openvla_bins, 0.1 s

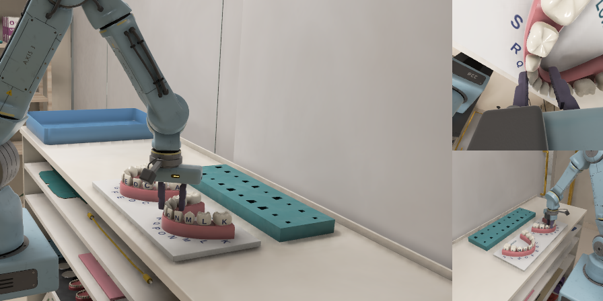R -133 115 1240, -6 97 23, 100 7 -6, 32. Base. Camera 471, 6 -97 -23

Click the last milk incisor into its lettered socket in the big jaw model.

128 122 127 128 128 128 113 128 128 128
